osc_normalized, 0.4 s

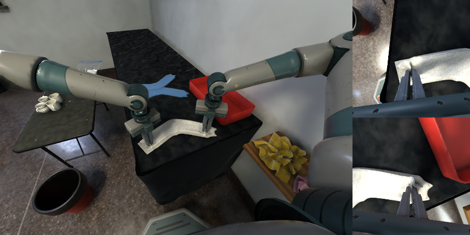R 493 -268 17, 0 0 -100, -44 -90 0, 7. L 485 20 18, 0 1 -100, 46 -89 -1, 7. Base. Head -14 46. Camera 133 -21 525, 67 -17 -72, -25 -97 0

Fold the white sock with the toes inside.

[-0.010, -0.021, 0.004, 0.004, -0.001, -0.001, 0.67, -0.009, 0.021, 0.001, -0.004, 0.002, -0.001, 0.64, 0.000, 0.000, 0.000, 0.000, 0.000]
